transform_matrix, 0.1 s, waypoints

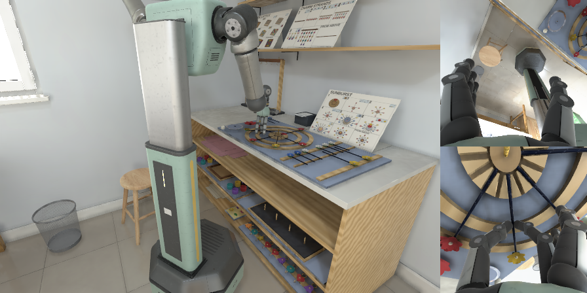R 506 -172 853, -12 -2 -99, -95 -28 12, 0, tips 0 -11 145, 23 78 145, 0 7 146, -23 77 145. L 410 330 1315, 0 0 -100, 0 -100 0, 126, tips 0 76 145, 23 -74 147, 0 -74 147, -23 -74 147. Base. Camera -786 -691 1308, 78 50 -38, 54 -84 -2
right matrix: 0.276 -0.953 -0.121 0.506 -0.961 -0.276 -0.022 -0.172 -0.013 0.122 -0.992 0.853; gripper: 0.000; thumb: 0.000 -0.011 0.145; index: 0.023 0.078 0.145; middle: 0.000 0.007 0.146; ring: -0.023 0.077 0.145
left matrix: 1.000 0.001 -0.002 0.410 0.001 -1.000 0.000 0.330 -0.002 0.000 -1.000 1.315; gripper: 0.126; thumb: 0.000 0.076 0.145; index: 0.023 -0.074 0.147; middle: 0.000 -0.074 0.147; ring: -0.023 -0.074 0.147
base: 0.000 0.000 0.000

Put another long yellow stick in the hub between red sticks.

right matrix: 0.286 -0.951 -0.120 0.503 -0.958 -0.284 -0.032 -0.171 -0.004 0.124 -0.992 0.835; thumb: 0.000 -0.004 0.142; middle: 0.000 -0.001 0.142
left matrix: 1.000 0.001 -0.001 0.410 0.001 -1.000 0.000 0.330 -0.001 0.000 -1.000 1.314
base: 0.000 0.000 0.001
